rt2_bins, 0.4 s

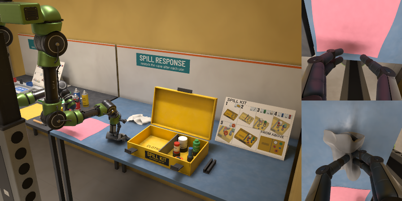R 441 -270 878, 0 0 -100, -98 -17 0, 3, tips 0 -13 144, 12 7 146, -12 7 146. L 380 71 928, 0 0 -100, 0 -100 0, 40, tips 0 29 145, 12 -28 146, -12 -28 147. Base. Camera -718 -1299 1736, 78 51 -38, 54 -84 -1

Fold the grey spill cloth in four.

0 137 126 157 128 128 128 255 128 128 128 128 128 128 128 128 128 128 128 128 128 128 128 174 128 128 128 128 128 128 128 128 128 128 128 128
